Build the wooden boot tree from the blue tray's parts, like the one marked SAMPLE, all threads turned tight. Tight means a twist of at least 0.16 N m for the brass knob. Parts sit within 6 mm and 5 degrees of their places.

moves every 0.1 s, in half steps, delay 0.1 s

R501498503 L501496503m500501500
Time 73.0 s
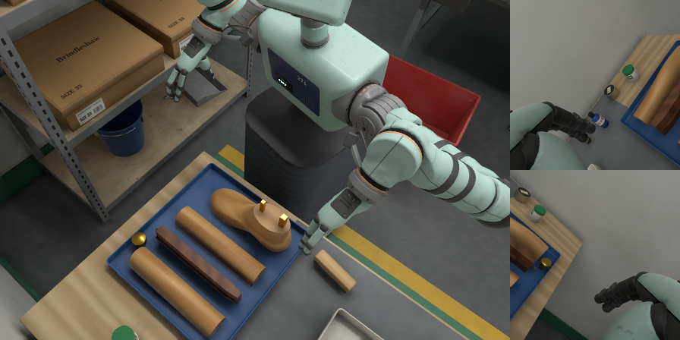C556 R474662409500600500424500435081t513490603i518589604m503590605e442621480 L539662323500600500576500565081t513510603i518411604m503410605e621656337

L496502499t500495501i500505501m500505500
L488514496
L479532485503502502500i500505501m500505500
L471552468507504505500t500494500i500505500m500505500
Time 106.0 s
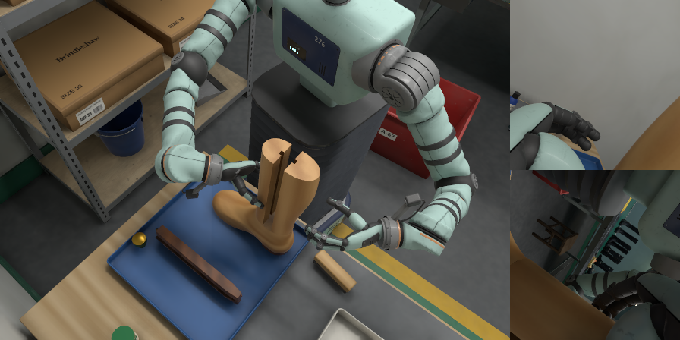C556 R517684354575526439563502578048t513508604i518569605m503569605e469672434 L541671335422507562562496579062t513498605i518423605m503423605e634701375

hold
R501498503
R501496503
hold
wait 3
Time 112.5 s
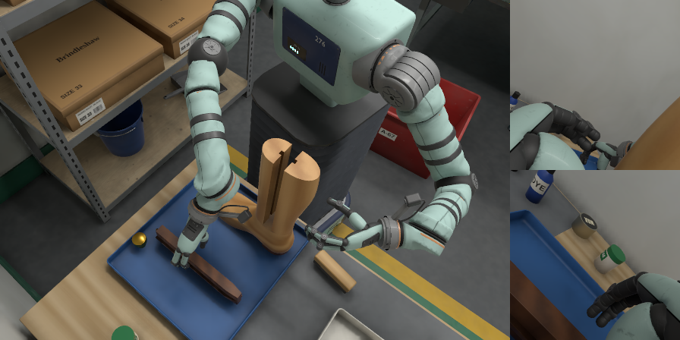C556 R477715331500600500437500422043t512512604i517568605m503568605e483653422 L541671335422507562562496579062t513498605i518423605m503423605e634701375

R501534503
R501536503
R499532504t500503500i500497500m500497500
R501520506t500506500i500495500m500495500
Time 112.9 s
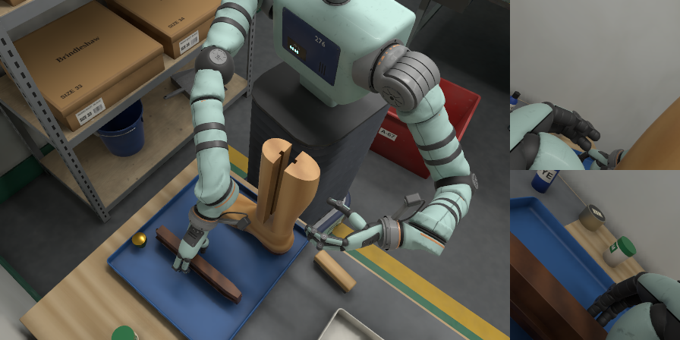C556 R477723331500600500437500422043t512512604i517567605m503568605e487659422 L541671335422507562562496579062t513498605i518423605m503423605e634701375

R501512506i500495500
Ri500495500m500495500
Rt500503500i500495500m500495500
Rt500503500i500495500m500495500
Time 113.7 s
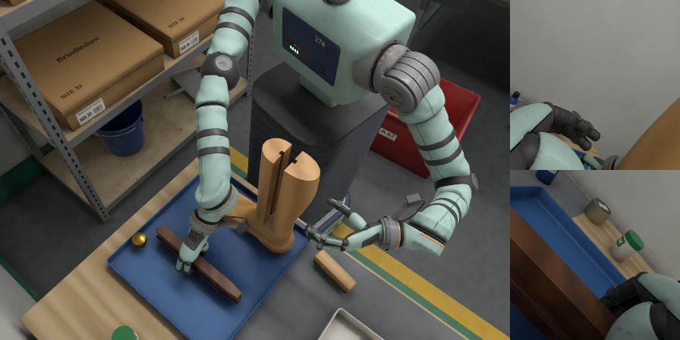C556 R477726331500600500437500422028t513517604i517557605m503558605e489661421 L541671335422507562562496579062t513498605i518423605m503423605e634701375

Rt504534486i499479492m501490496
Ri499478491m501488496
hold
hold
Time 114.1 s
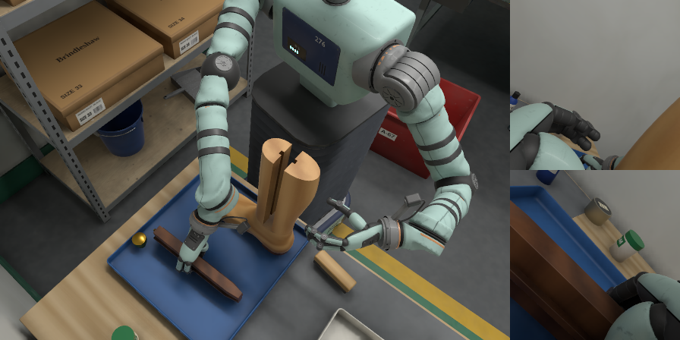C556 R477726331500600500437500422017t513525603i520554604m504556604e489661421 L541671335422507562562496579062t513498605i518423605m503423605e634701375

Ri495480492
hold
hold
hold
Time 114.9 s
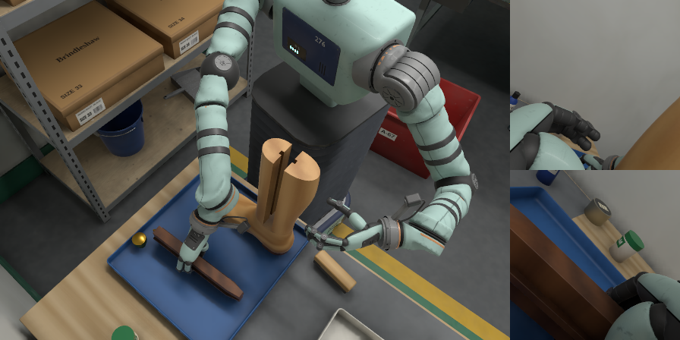C556 R477726331500600500437500422017t513525603i518555604m504555604e488661421 L541671335422507562562496579062t513498605i518423605m503423605e634701375

R501478506
R501460506499500497500
R498442513502502490500
R493428524503504478500
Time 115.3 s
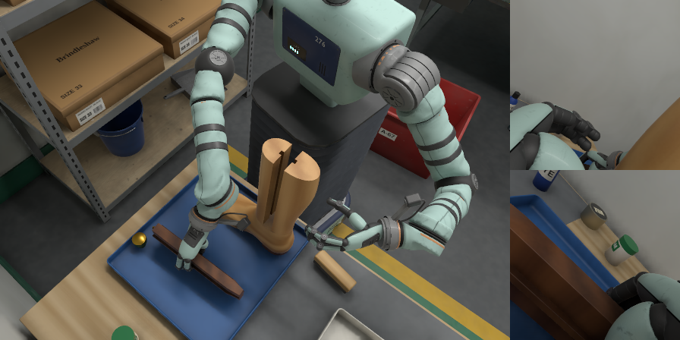C556 R477719332503600500436502423017t513525603i518555604m504555604e483655422 L541671335422507562562496579062t513498605i518423605m503423605e634701375

R491424538505506465500
R490426546509508452500
R489430548508508447500
R490434546509508445500
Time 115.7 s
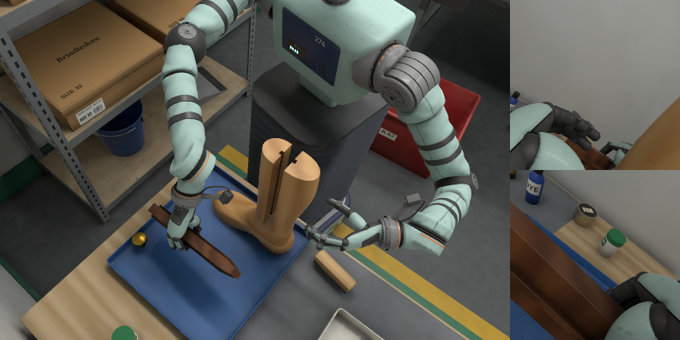C556 R476704340535594504437526427017t513525603i518555604m504555604e466646430 L541671335422507562562496579062t513498605i518423605m503423605e634701375

R491438548510508444500
R494442547510510444500
R493442546510510444500
R493444546510510444500
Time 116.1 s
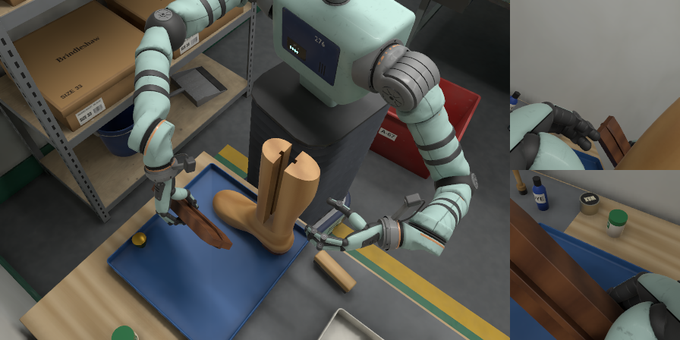C556 R475690350570571506449556435017t513525603i518555604m504555604e456645438 L541671335422507562562496579062t513498605i518423605m503423605e634701375

R496444544509510445500
R498444542510510444500
R498444542510510444500e479528527
R500444542510510444500e479532530
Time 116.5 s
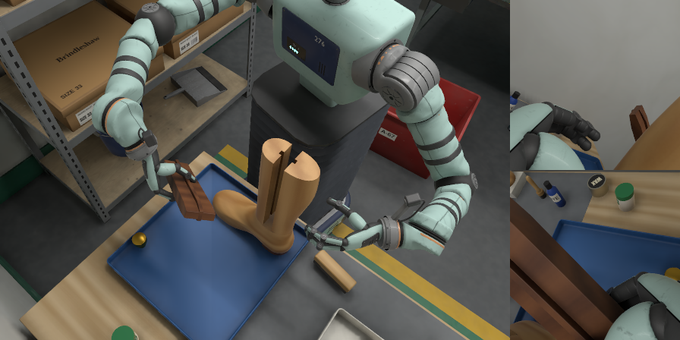C556 R475678358593536503472577443017t513525603i518555604m504555604e450649445 L541671335422507562562496579062t513498605i518423605m503423605e634701375

R503444538510510444500
R505442535510510444500
R509442533510510444500
R510442531512512445500
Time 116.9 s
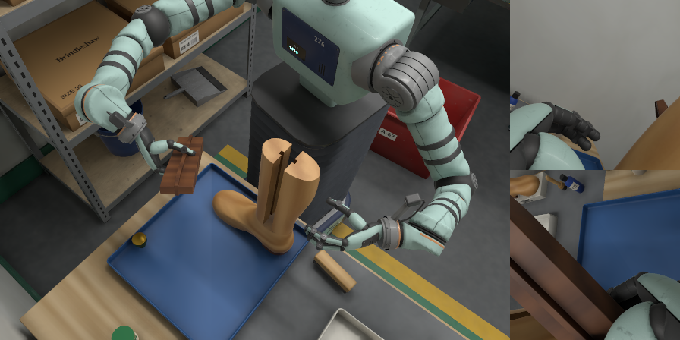C556 R476666364600500497498586449017t513525603i518555604m504555604e446654451 L541671335422507562562496579062t513498605i518423605m503423605e634701375

R513440526512512445500
R517438521510510446500
R520436516511510449500t505528487m500488494
R524434512513510450500
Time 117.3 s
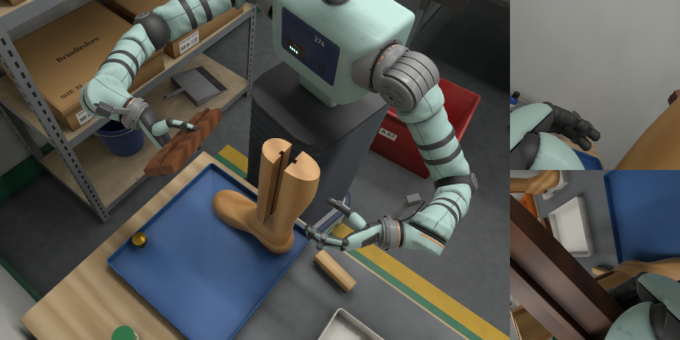C556 R480650369589457485533584456017t513525603i518555604m504555604e444665459 L541671335422507562562496579062t513498605i518423605m503423605e634701375

R529432508513510450500
R529430503513512453500
R533430498513512453500
R537430492515510454500
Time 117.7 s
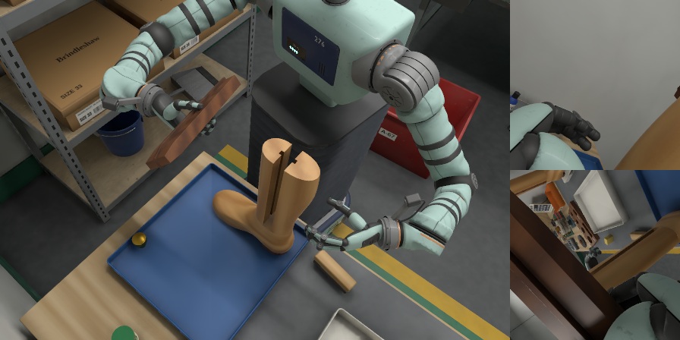C556 R485634368566430472558571460017t514525603i517555604m504555604e447674460 L541671335422507562562496579062t513498605i518423605m503423605e634701375

R539428486515510457500
R541428482518512459500
R545430480519512462500t502528487m500489495
R546432476520512465500
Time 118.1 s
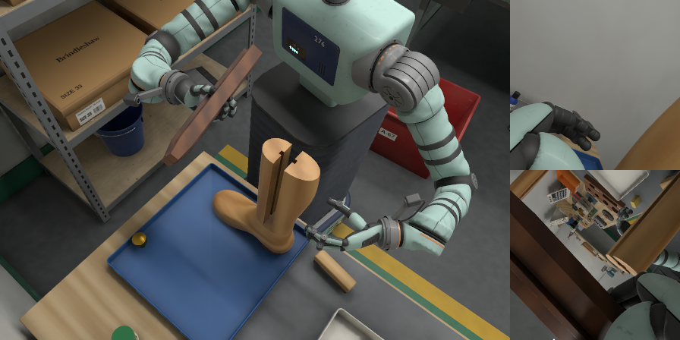C556 R493618363539418457575555463017t515525603i517555604m503555604e450675456 L541671335422507562562496579062t513498605i518423605m503423605e634701375

R548436473523512467500
R549442471523510470500
R549448471525510474500
R548454473529512476500
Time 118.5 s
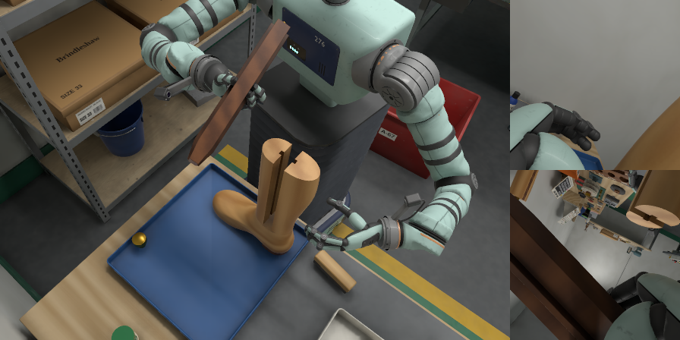C556 R503606355515421440584542465017t514525603i517555604m503555604e448660450 L541671335422507562562496579062t513498605i518423605m503423605e634701375

R545462478532512478500
R543470481536512479500e508334498
R537480485538514480500e526350501
R534488487538514480500t501528487e538366505 Le497500498
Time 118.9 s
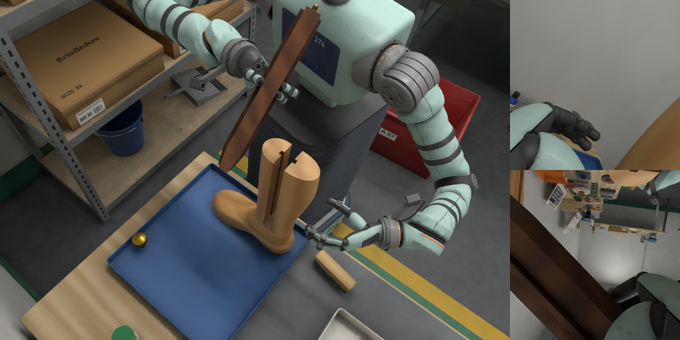C556 R512601350496439421588535468017t514525603i517555604m503555604e449626449 L541671335422507562562496579062t513498605i518423605m503423605e634702375

R529494493539516479500e547384503
R527500497540516474500e549404503
R523504499538518470500e552416502
R522504500534520468500
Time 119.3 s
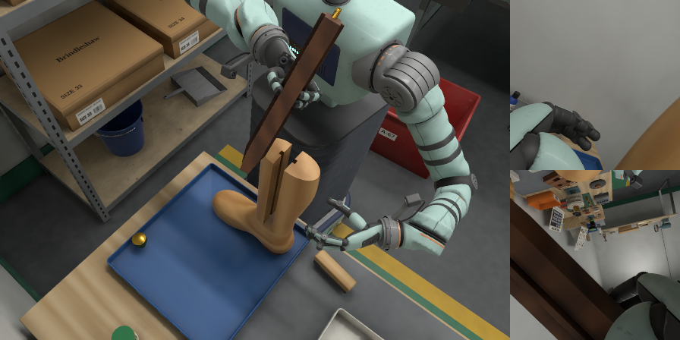C556 R518603347476467409590526466017t513525603i517555604m503555604e459605450 L541671335422507562562496579062t513498605i518423605m503423605e634702375

R522502503529524464500
R518502505525526461500
R514498505518526464500
R509492504513522468500
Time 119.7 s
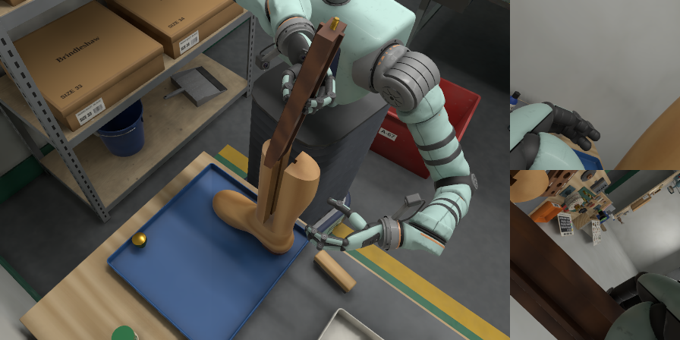C556 R521605347453494412588508453017t513525603i517555604m503555604e469596448 L541671335422507562562496579062t513498605i518423605m503423605e634702375

R507492505506516477500
R505492506502510487500
R501492506502506494500
hold
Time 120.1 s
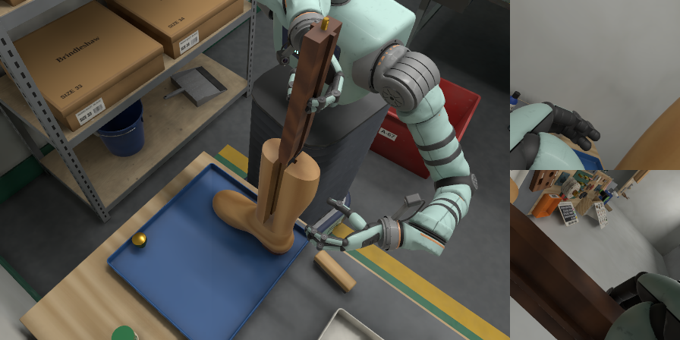C556 R522604348445504416584500445017t513525603i517555604m503555604e472595446 L541671335422507562562496579062t513498605i518423605m503423605e634702375

R501496503
hold
R499498504t501528488
R497500505501502498500
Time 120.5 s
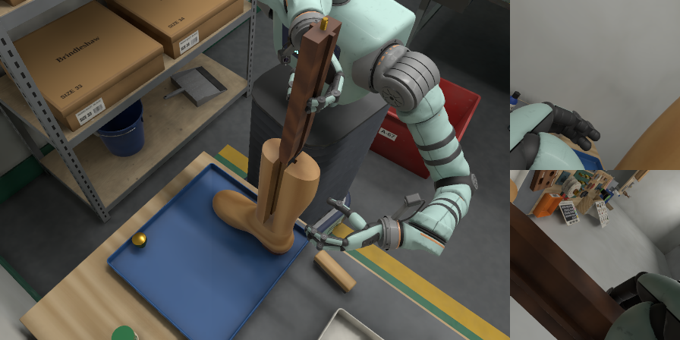C556 R522604348445504416584500445017t513525603i517555604m503555604e472595446 L541671335422507562562496579062t513498605i518423605m503423605e634702375

R495504504502502497500
R497510505502502497500
R497512505502502497500
R497510505501502498500
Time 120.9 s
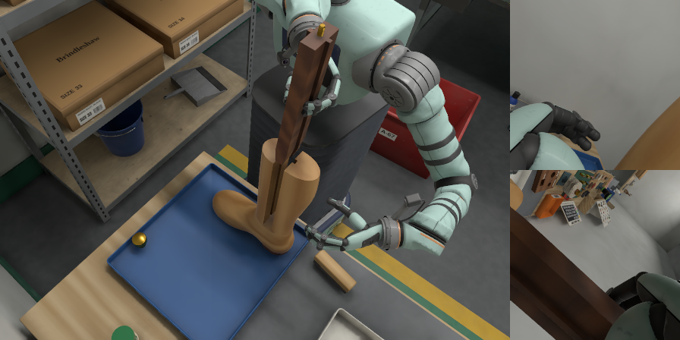C556 R521607348444507417583499444017t512525603i517554604m503555604e471596446 L541671335422507562562496579062t513498605i518423605m503423605e634702375

R499506504
R499502504
hold
hold
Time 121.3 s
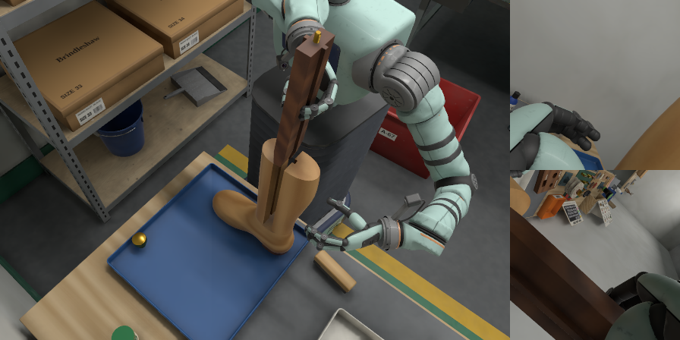C556 R520609348444507418582499443017t512525603i517554604m503555604e471596445 L541671335422507562562496579062t513498605i518423605m503423605e634702375

R502496504
Re504496501 L499494504t500503500i500497500m500497500
R502500504499500497500 L498482506t500505500i500495500m500495500
R502504504496500495500 L494464508498500499500
R501510503 L490436510496500495500
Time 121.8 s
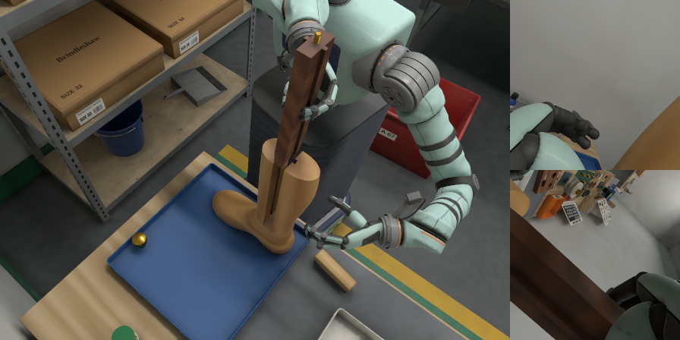C556 R520609348444507418582497443017t512525603i517554604m503555604e471596446 L541669335422507562562496579069t512501605i518420605m503420606e634701374

R499516504 L488410514493500493500
R499524504 L485396514490500493500
R499530504 L484390516490500490500
R499536504 L486390517488502489500e500402434
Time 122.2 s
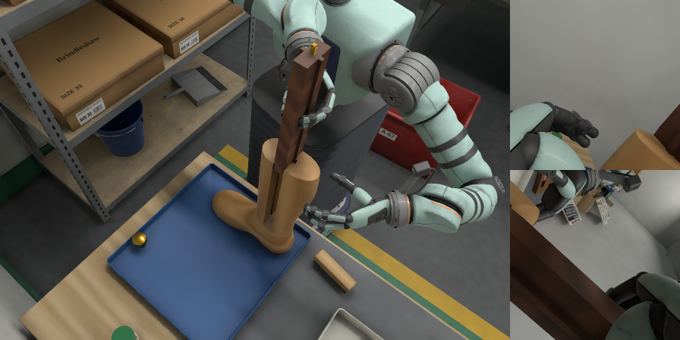C556 R520615348444507418582496443017t512525603i517554604m503555604e469601443 L537646337423517561562496579072t512503605i518418605m503419605e639682358

R501538506 L484390516485502487500e495396441
R501540503 L484390516486500485500e489384449
R501536503 L484388516485500487500
R499526504 L486388517488500489500
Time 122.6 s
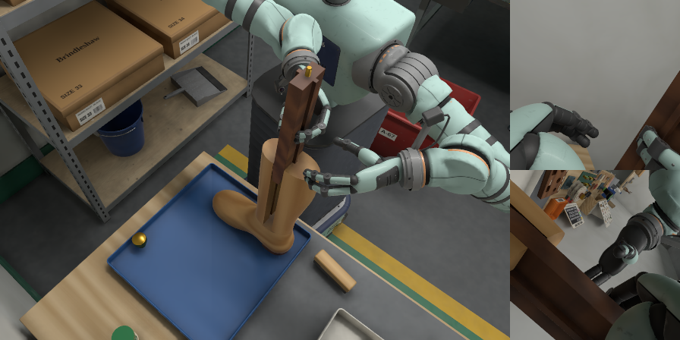C556 R520625348444507418582496443017t512525603i517554604m503555604e468607440 L534623340426533559562499578072t512503605i518418605m503419605e636656347

R501516506 L486392517491500492500
L487404515492500494500
R501498503 L489420512493500495500
R501496503 L493444510
